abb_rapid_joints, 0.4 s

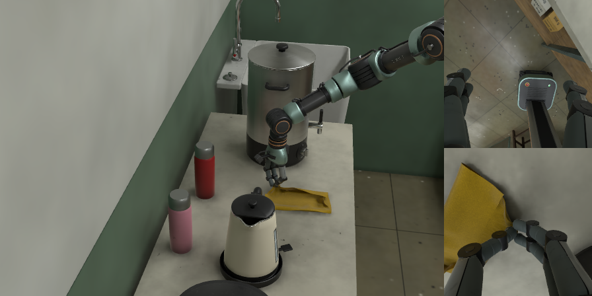R joints -14 53 68 59 -64 74, 305 -616 38, 0 -1 -100, -5 -100 1, 0, tips 0 -11 144, 12 1 146, -12 1 146. L joints 25 0 81 0 -105 90, 545 237 161, 0 0 -100, 0 -100 0, 126, tips 0 75 145, 12 -74 147, -12 -74 147. Torso joints 873. Camera 1381 611 1161, -49 -70 -52, -82 57 0
T_ROB_R: MoveAbsJ [-13.7,52.9,67.6,58.8,-63.6,73.6], vmax, fine, tool0;
T_ROB_R: g_MoveTo 0.0;
T_ROB_R: Set_thumb [0.0,-10.5,143.9];
T_ROB_R: Set_index [11.5,1.2,145.7];
T_ROB_R: Set_middle [-11.5,1.1,145.8];
T_ROB_L: MoveAbsJ [24.5,0.0,80.6,-0.1,-105.1,90.0], vmax, fine, tool0;
T_ROB_L: g_MoveTo 126.1;
T_ROB_L: Set_thumb [0.0,75.2,145.4];
T_ROB_L: Set_index [11.5,-74.1,146.5];
T_ROB_L: Set_middle [-11.5,-74.1,146.5];
Set_torso [872.7];

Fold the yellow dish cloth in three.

T_ROB_R: MoveAbsJ [-9.6,50.9,60.5,58.1,-62.7,62.2], vmax, fine, tool0;
T_ROB_R: Set_thumb [0.0,-1.1,139.7];
T_ROB_R: Set_index [11.5,-6.5,142.1];
T_ROB_R: Set_middle [-11.5,-6.7,142.0];
